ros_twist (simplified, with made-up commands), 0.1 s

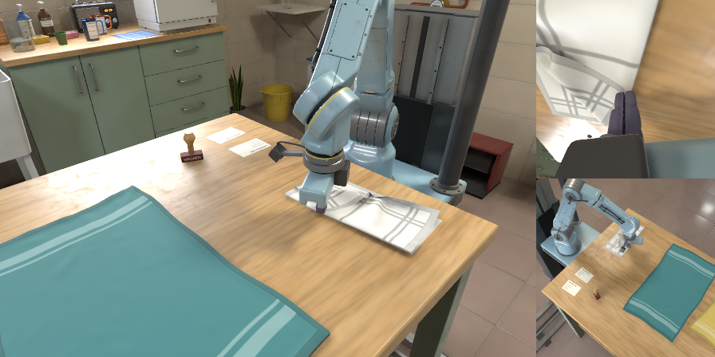R 447 155 17, -7 -3 -100, 89 46 -8, 0. Base. Camera 896 511 415, -57 -64 -52, -74 68 -2

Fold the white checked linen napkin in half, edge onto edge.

twist: {linear: {x: -0.005, y: -0.004, z: 0.020}, angular: {x: 0.00, y: 0.00, z: 0.00}}
gripper: {position: 0.000}
cmd_vel: {linear: {x: 0.000, y: 0.000}, angular: {z: 0.00}}
